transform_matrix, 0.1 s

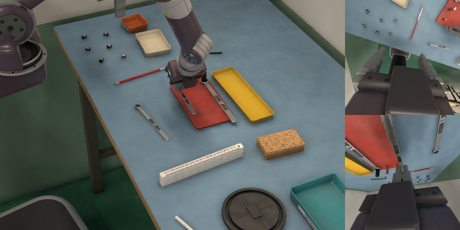R 488 -191 73, 10 49 -87, -98 21 0, 8. L 412 35 238, 0 0 -100, 0 -100 0, 94. Camera -221 -1220 1069, 42 62 -66, 83 -55 1
right matrix: -0.180 -0.978 0.101 0.488 -0.849 0.206 0.487 -0.191 -0.497 0.002 -0.868 0.073; gripper: 0.008
left matrix: 1.000 0.000 -0.002 0.412 0.000 -1.000 0.002 0.035 -0.002 -0.002 -1.000 0.238; gripper: 0.094

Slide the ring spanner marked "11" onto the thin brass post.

right matrix: -0.174 -0.979 0.102 0.511 -0.849 0.202 0.488 -0.179 -0.499 -0.001 -0.867 0.069; gripper: 0.000
left matrix: 1.000 0.000 -0.001 0.412 0.000 -1.000 0.001 0.035 -0.001 -0.001 -1.000 0.237
